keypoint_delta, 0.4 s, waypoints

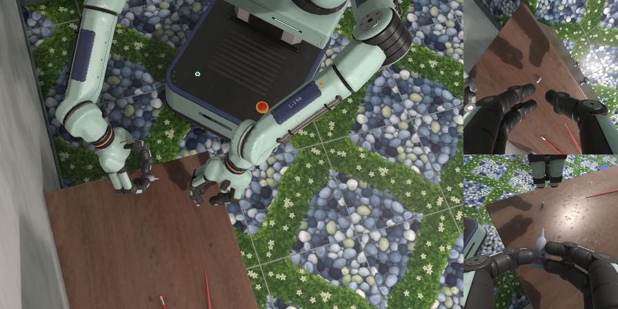R -73 1637 547, 53 81 -27, -29 -13 -95, 11, tips 0 -19 159, 15 15 160, -15 15 160. L 89 1614 496, -30 94 -17, 92 24 -30, 14, tips 0 19 177, 15 -18 178, -15 -18 178. Camera 1697, 9 93 35, 100 -9 0

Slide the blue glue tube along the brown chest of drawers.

R490510505509485478530475502t500509495i500493497m500493496 L483525499503500499495498501t500500500i500500500m500500500
